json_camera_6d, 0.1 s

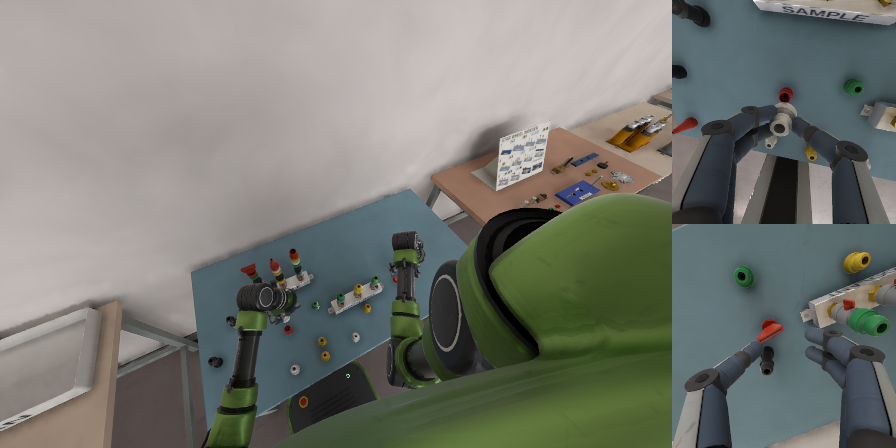R 270 196 928, -13 62 77, -97 7 -22, 46, tips 0 -32 145, 12 31 146, -12 31 146. L -182 323 795, -13 66 74, 87 -29 41, 13, tips 0 15 143, 12 -15 146, -12 -16 146. Base. Camera 1788, 0 -61 -79
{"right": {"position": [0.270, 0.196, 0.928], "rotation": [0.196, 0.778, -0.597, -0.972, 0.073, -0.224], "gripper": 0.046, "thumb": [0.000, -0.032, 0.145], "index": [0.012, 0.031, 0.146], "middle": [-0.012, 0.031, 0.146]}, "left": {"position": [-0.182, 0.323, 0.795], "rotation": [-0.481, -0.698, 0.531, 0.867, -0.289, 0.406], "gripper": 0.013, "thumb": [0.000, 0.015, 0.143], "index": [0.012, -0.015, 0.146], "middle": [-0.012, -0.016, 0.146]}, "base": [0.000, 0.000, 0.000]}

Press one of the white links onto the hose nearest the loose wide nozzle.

{"right": {"position": [0.270, 0.196, 0.927], "rotation": [0.196, 0.779, -0.596, -0.972, 0.073, -0.224], "gripper": 0.045, "thumb": [0.000, -0.032, 0.145], "index": [0.012, 0.031, 0.146], "middle": [-0.012, 0.031, 0.146]}, "left": {"position": [-0.120, 0.294, 0.801], "rotation": [-0.473, -0.697, 0.538, 0.873, -0.287, 0.395], "gripper": 0.000, "thumb": [0.000, -0.007, 0.133], "index": [0.012, 0.003, 0.138], "middle": [-0.012, 0.004, 0.137]}, "base": [0.000, 0.000, 0.000]}
